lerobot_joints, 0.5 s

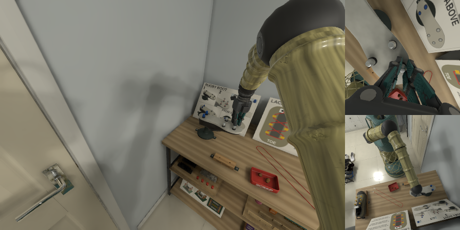R joints 131 -16 -9 78 21 -55 151, 886 -114 177, 0 0 -100, 39 -92 0, 13. Torso joints 605. Camera 133 29 672, 78 28 -56, 34 -94 0
{"j1.pos": 130.9, "j2.pos": -16.1, "j3.pos": -9.0, "j4.pos": 77.8, "j5.pos": 21.3, "j6.pos": -55.3, "j7.pos": 150.7, "grip.pos": 12, "t1.pos": 605.1}

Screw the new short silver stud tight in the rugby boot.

{"j1.pos": 130.9, "j2.pos": -16.5, "j3.pos": -9.3, "j4.pos": 77.9, "j5.pos": 21.1, "j6.pos": -55.1, "j7.pos": 151.0, "grip.pos": 22, "t1.pos": 605.1}
